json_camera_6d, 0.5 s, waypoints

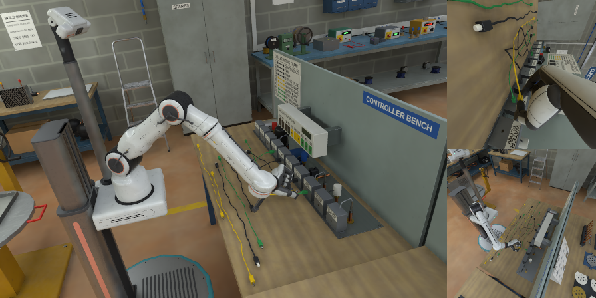R 313 187 1350, 83 39 40, -22 -44 87, 0, tips 25 51 155, 26 80 157, 9 65 88, -14 61 79, -32 60 72. Base. Camera 912, -11 -88 -47
{"arm": {"position": [0.313, 0.187, 1.350], "rotation": [-0.517, 0.807, 0.284, -0.215, -0.444, 0.870], "gripper": 0.000, "thumb": [0.025, 0.051, 0.155], "index": [0.026, 0.080, 0.157], "middle": [0.009, 0.065, 0.088], "ring": [-0.014, 0.061, 0.079], "little": [-0.032, 0.060, 0.072]}, "base": [0.000, 0.000, 0.000]}

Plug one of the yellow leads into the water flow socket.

{"arm": {"position": [0.350, 0.226, 1.331], "rotation": [-0.513, 0.807, 0.291, -0.209, -0.447, 0.870], "gripper": 0.000, "thumb": [0.026, 0.060, 0.151], "index": [0.028, 0.069, 0.151], "middle": [0.009, 0.065, 0.088], "ring": [-0.015, 0.062, 0.078], "little": [-0.031, 0.060, 0.072]}, "base": [0.000, 0.000, 0.000]}
